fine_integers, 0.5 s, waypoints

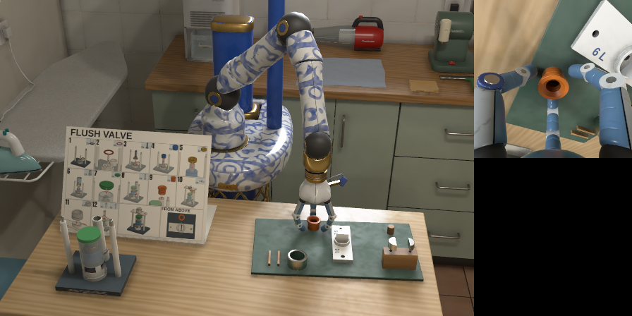R 358 302 26, 1 1 -100, 100 5 1, 50, tips 0 -33 147, 28 16 146, -29 17 147. Base. Camera 1836 309 1102, -85 -13 -51, -14 99 -1
35818,30234,2574,21574,22791,159,5026,0,-3320,14653,2848,1648,14632,-2888,1652,14684,0,0,0

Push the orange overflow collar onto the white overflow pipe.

35794,30296,2450,21572,22795,158,3311,0,-2379,14650,2157,1294,14632,-2003,1124,14686,-7,10,4
